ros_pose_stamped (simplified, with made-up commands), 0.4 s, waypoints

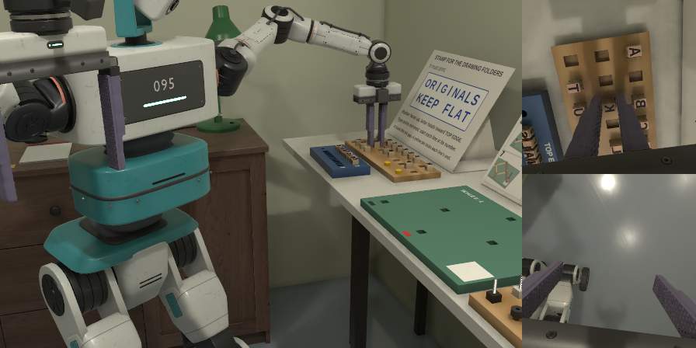R 417 -344 287, 0 0 -100, 0 -100 0, 128. L 141 745 35, 0 1 -100, 54 84 1, 21. Base. Camera 1031 -629 500, -67 67 -33, 71 70 -3
right_pose: {position: {x: 0.4168, y: -0.3445, z: 0.2874}, orientation: {x: -1.000, y: 0.000, z: 0.000, w: 0.000}}
right_gripper: {position: 0.1280}
left_pose: {position: {x: 0.1407, y: 0.7447, z: 0.0348}, orientation: {x: 0.284, y: 0.959, z: 0.004, w: 0.000}}
left_gripper: {position: 0.0211}
base: {forward: 0.0000, left: 0.0000, turn_left: 0.000}

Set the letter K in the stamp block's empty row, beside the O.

left_pose: {position: {x: 0.1406, y: 0.7447, z: 0.0409}, orientation: {x: 0.284, y: 0.959, z: 0.004, w: 0.000}}
left_gripper: {position: 0.0000}
